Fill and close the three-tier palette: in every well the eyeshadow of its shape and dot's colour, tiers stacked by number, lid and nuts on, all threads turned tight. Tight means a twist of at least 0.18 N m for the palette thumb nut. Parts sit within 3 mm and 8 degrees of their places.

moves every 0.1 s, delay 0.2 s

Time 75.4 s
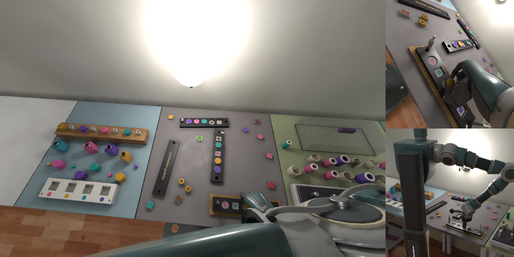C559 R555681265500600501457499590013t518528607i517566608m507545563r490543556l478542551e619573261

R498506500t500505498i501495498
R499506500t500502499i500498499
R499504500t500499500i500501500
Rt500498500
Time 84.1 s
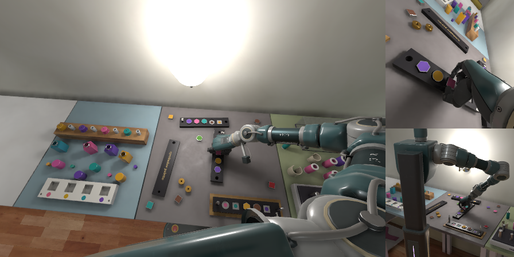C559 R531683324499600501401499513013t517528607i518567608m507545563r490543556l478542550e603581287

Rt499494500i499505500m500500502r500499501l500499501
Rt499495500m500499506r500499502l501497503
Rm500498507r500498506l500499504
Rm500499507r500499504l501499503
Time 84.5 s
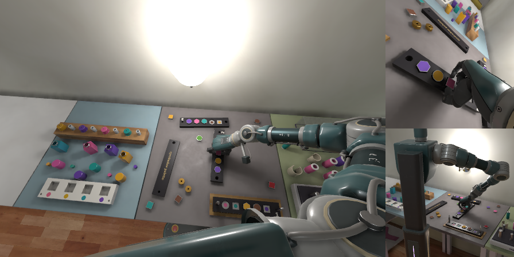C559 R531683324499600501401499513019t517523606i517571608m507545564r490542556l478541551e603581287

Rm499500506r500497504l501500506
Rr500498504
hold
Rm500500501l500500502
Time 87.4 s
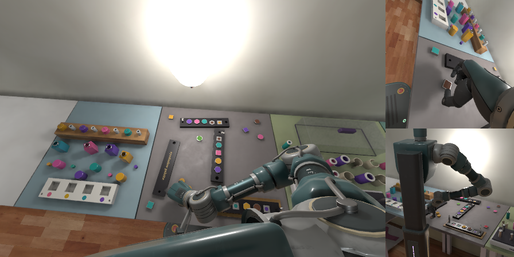C559 R484683272500600500417500556021t516521607i517572608m506543574r490540566l479539560e580611284

R499500499
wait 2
R499502500
R498505501500501500500
R498509501
R499512500t500503500i500497500
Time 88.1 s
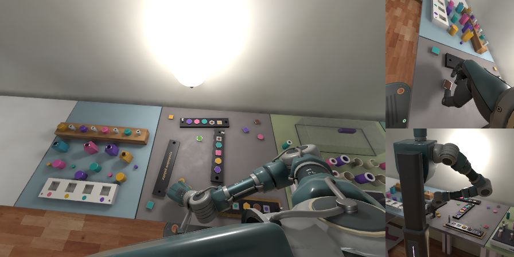C559 R484683272500600500417500556021t516521607i517572608m506543574r490540566l479539560e580612284

R500511499t501509500i501492500
R500508499i500496500
R499504499t500502499i500498499m500500499r500500499l500500499
Rt500502498i500497498m500500497r500500497l501500497
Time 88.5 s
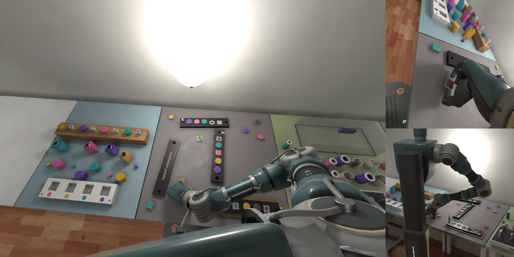C559 R484687273500600500418500557014t517526607i517567608m506543574r490540566l479539560e579613283

Rt500503498i501495498
Rm500500497r500500497
Rt501505499i501495499m500500497r500500497l501500498
Rm500500497l501500498
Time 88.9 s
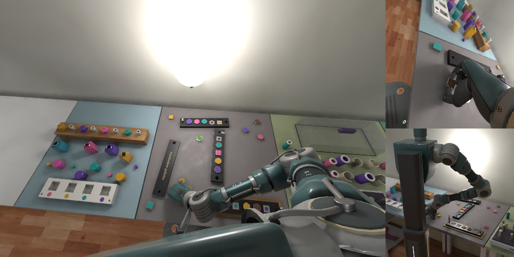C559 R484688273500600500418500557011t517528605i518566607m506543571r490540563l479539557e579613283

R499499499t501505499i501494499m500500497r500500497l500500498
R500493499t501506498i501494498m500500497r500500497l500500498
R500485500m500500497l500500498
R505473507500499501500e511484510
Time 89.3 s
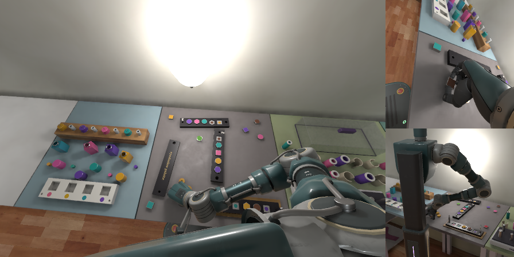C559 R484688273500600500418500557011t517529606i518566607m506543568r490540561l479539555e579613283

R511466516500497503500t500506498m500500497r500501498l500501498e521473514
R520471529501495506500e533462511
R527481538500493508500
R532490544500492510500m500502499r499501499l500501499
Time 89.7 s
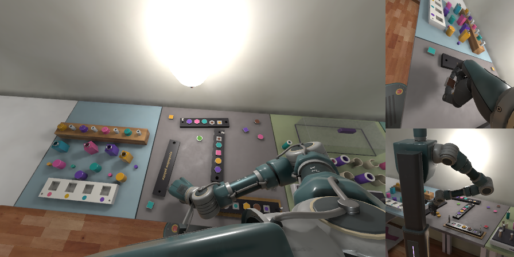C559 R487676277497600500416497555011t518529606i518565608m506544564r490540558l479540552e588603287

R533494545501492511500
R533496545502491510500
R532497545502491509500r500502499l500501499
R531498546501491505500
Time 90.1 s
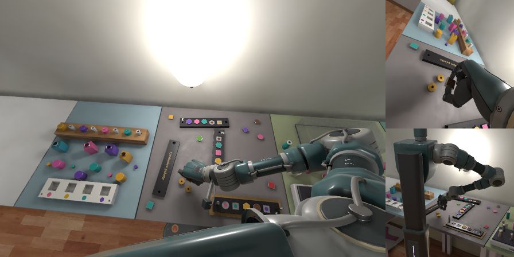C559 R499672295483599501412484545012t517529606i518565608m506545563r490541557l478541551e602587285

R531500545501491501500
R530501546502491497500
R529502544502491494500
R529502545502491491500
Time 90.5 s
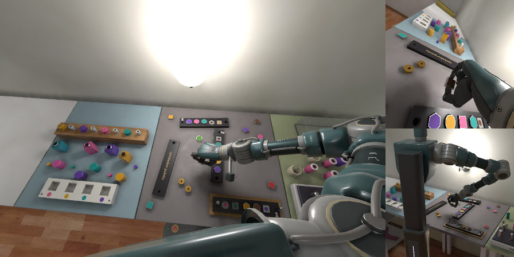C559 R512672315477597500408479533012t517529606i518565608m506545563r490543556l478542551e602575291

R529503545501491489500e479476528
R529506545501492489500e477483525
R528508541501492489500e478492521
R520512531501494492500e483504513
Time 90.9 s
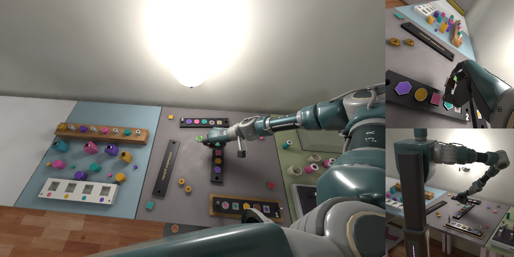C559 R525673333489599500403489520012t517529606i518565608m506545563r490543556l478542551e594565302

R512515518500496495500e489515506
R505513506e494514501
R501508501e498510499
R499503499501500499500e500506498
